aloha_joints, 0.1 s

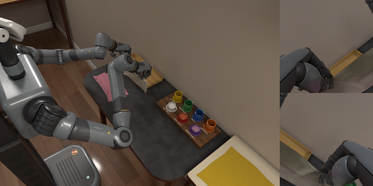R joints 45 37 -39 115 20 -91 57, 618 -86 174, 20 0 -98, 98 0 20, 0, tips 16 33 125, 24 49 124, 6 49 125, -14 43 56. L joints 42 34 -36 115 18 -91 53, 620 93 174, 21 0 -98, -98 1 -21, 0, tips 17 -37 124, 24 -51 125, 6 -48 125, -14 -42 56. Torso joints 597. Base. Camera 78 -755 965, 42 53 -74, 82 -58 4
[0.738, 0.599, -0.627, 2.009, 0.311, -1.588, 0.931, 0.00, 0.017, -0.037, 0.124, 0.024, -0.051, 0.125, 0.006, -0.048, 0.125, -0.014, -0.042, 0.056, 0.785, 0.644, -0.685, 2.012, 0.353, -1.584, 1.004, 0.00, 0.016, 0.033, 0.125, 0.024, 0.049, 0.124, 0.006, 0.049, 0.125, -0.014, 0.043, 0.056, 0.597, 0.000, 0.000, 0.000]

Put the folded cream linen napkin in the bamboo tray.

[0.706, 0.663, -0.578, 1.952, 0.308, -1.451, 0.881, 0.00, 0.018, -0.054, 0.118, 0.023, -0.041, 0.121, 0.006, -0.041, 0.121, -0.013, -0.042, 0.056, 0.872, 0.552, -0.763, 1.855, 0.278, -1.497, 1.037, 0.00, 0.018, 0.054, 0.118, 0.023, 0.040, 0.121, 0.006, 0.040, 0.121, -0.013, 0.042, 0.057, 0.597, 0.000, 0.000, 0.000]
